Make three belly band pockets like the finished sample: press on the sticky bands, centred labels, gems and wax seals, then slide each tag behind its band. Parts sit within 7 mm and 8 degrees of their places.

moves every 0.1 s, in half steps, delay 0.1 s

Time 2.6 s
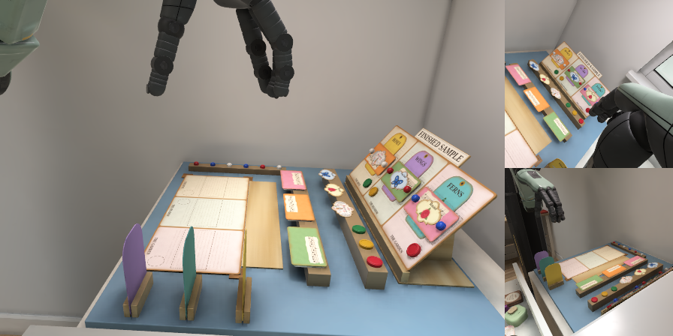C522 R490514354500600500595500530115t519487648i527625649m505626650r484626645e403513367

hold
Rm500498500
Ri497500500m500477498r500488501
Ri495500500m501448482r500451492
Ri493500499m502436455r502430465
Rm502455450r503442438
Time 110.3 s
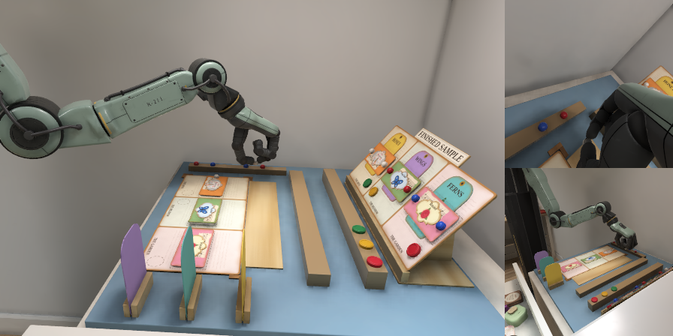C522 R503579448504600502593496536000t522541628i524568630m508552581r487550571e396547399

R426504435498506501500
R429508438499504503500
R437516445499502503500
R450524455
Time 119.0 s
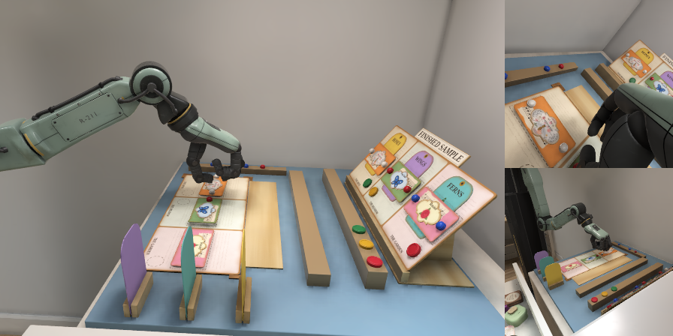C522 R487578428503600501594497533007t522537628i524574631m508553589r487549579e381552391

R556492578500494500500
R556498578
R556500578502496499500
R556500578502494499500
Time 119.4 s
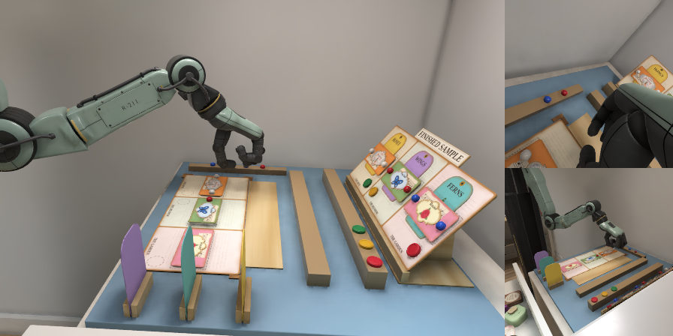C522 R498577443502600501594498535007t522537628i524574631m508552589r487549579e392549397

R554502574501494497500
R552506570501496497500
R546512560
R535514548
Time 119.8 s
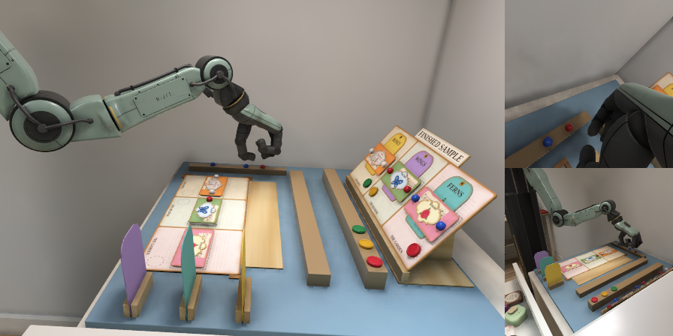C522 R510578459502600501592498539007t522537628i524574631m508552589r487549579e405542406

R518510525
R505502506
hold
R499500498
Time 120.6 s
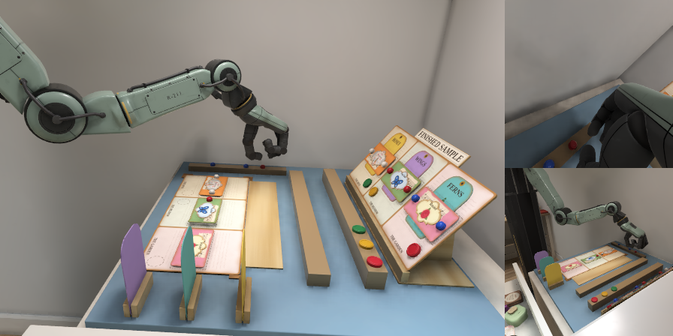C522 R513581465503600501592497539007t522538628i524574631m508552589r487549579e409539409

R493538514
R498524505
hold
hold
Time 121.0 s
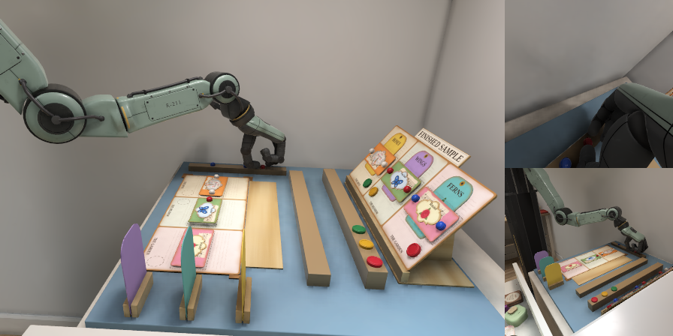C522 R512587467503600501592497540007t522537628i524574631m508552589r487549579e409540410

R500500500
hold
Rt500501500i500498500
Rt500505500i500495500
hold
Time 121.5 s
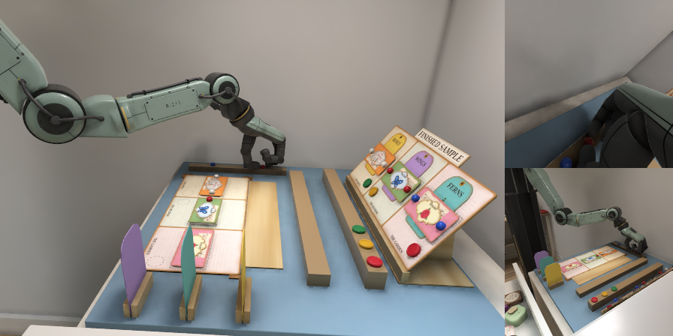C522 R512587467503600501592497540004t522539628i524573631m508552589r487549579e409540410

Ri500495500
Rt500503500i500495500
Rt500499500i500499499
Rt501501499i501498498m500500497r500500498
Rm501500496r500500496
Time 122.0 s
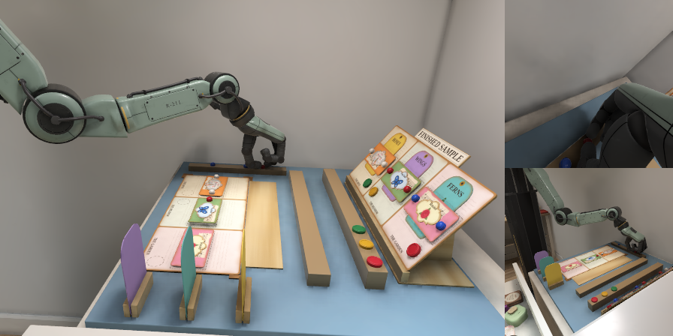C522 R512587467503600501592497540000t522542629i524570631m508552589r487549579e409540410

Rt501503499i501496499
R497490499m500500496r500500497
R494478492t500502499m500500496r500500497
R483464464m500500496r500501497
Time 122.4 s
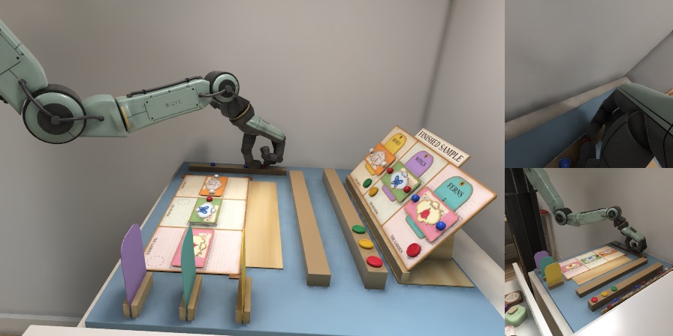C522 R512586467503600501592497540000t522542629i525569631m508553584r487549575e409540410

R471458432500502500500r500501497
R461470412r500501498
R457488403500504500500
R455498398
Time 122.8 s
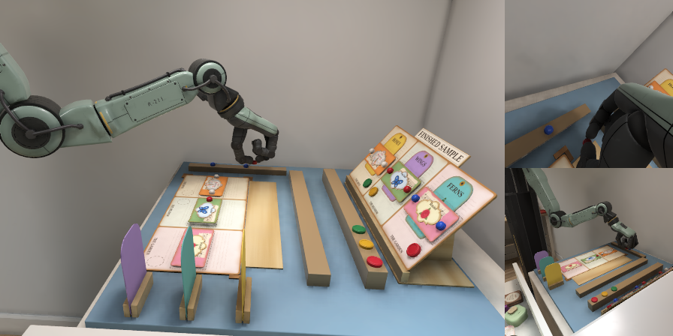C522 R505579451504600502592496538000t522541629i525568631m508552581r487550571e402544403

R453500398499504503500
R453500398499504503500
R455500398498504501500
R455500398498504501500
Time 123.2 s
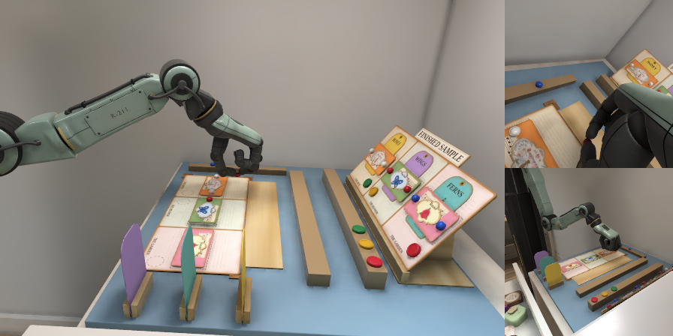C522 R495579429504600502593496536000t522541629i525568631m508552581r487550571e389550393

R455502398499504503500
R456506401499504503500
R458510405498504501500
R463518420
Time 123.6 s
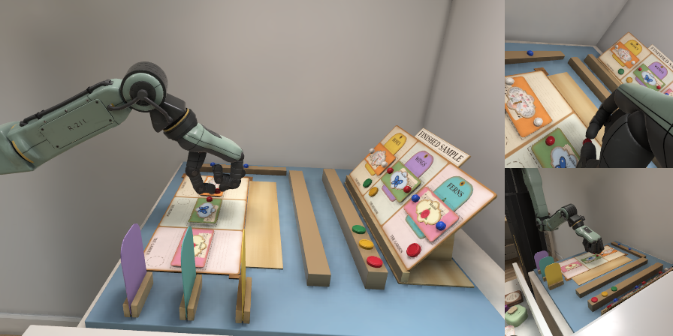C522 R484580405504600502595496532000t522541629i525568631m508552581r487550571e374553386

R472524440
R485518467
hold
hold
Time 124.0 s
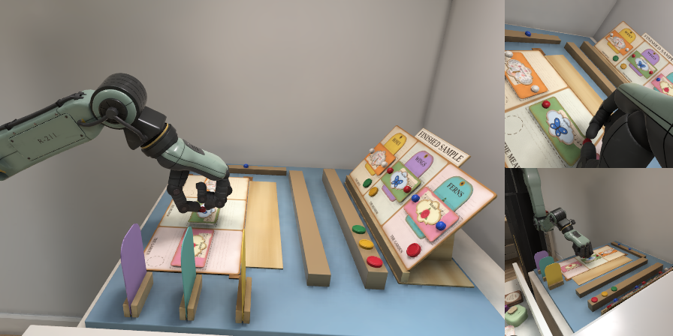C522 R480583397503600501595496532000t522541629i525568631m508552581r487550571e369554385

hold
R500518500
R500536500
R500534500
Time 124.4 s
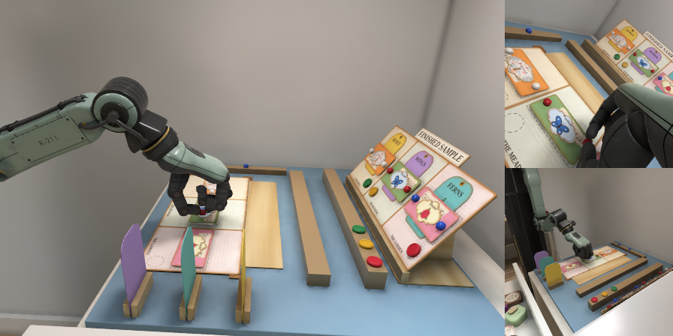C522 R480586397503600501595497532000t522541629i525568631m508552581r487550571e369554385

R500520500
R500508500
hold
hold
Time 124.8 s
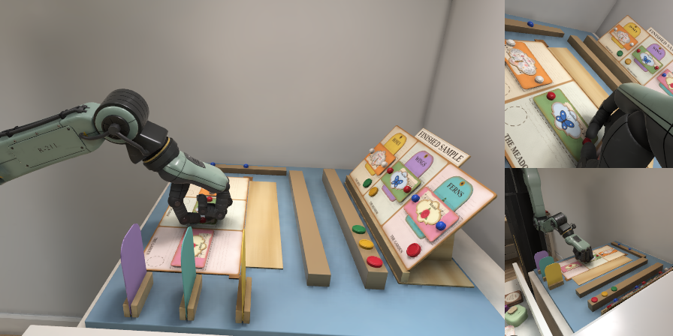C522 R480589397503600501595496532000t522541628i525568631m508552581r487550571e368554385

R500502500t501502499i500498499m500500499
R500500500t500501500i500499500m500500499
Rt500499500i500501500m500500501
R500498500m500500501
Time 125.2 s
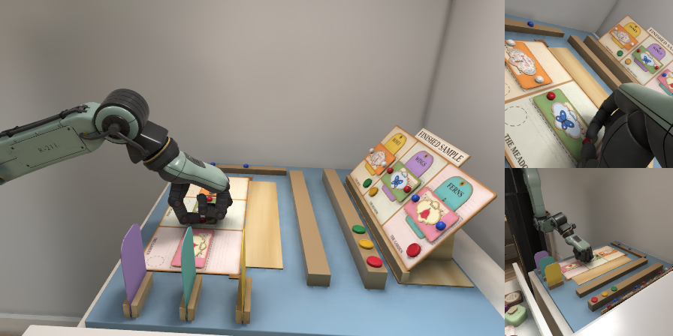C522 R480589397503600501595497532000t522541628i525568631m508552580r487550571e368554385

R500494500t500499500i500502500
R500490500t500498500i500503500m500500501r500500501
R501482502t500496500i499505500m500500504r500499504
R501472506t500498500m500500506r500499506
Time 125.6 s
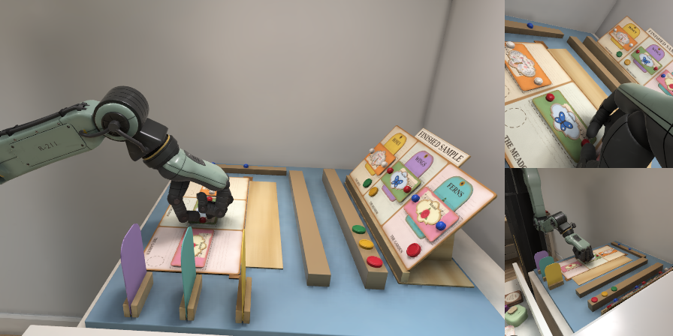C522 R480588397503600501595497532003t522539628i525571631m508552582r487550572e368554385

R499458531i499503500m500500506r500499506
R498452558
R498464580m500500502r500500502
R500482595500496500500r500500501
